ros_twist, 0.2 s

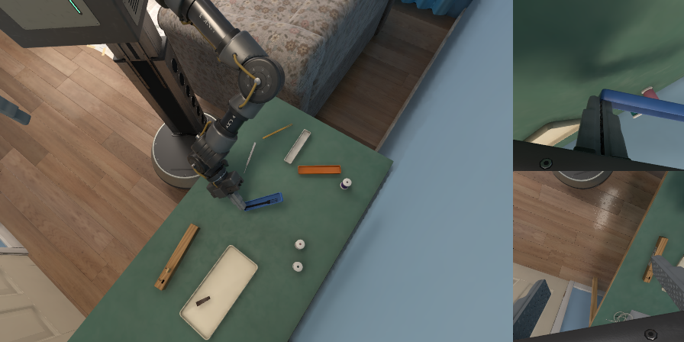R 457 22 1298, 0 0 -100, 0 100 0, 110. L 529 436 843, 58 49 -65, -10 83 54, 1. Camera 702 551 1671, -34 -7 -94, -1 100 -7

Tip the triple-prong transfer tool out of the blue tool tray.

right_twist: {linear: {x: 0.000, y: 0.000, z: 0.000}, angular: {x: 0.00, y: 0.00, z: 0.00}}
right_gripper: {position: 0.110}
left_twist: {linear: {x: 0.009, y: 0.103, z: -0.011}, angular: {x: 1.00, y: 0.80, z: -1.41}}
left_gripper: {position: 0.000}
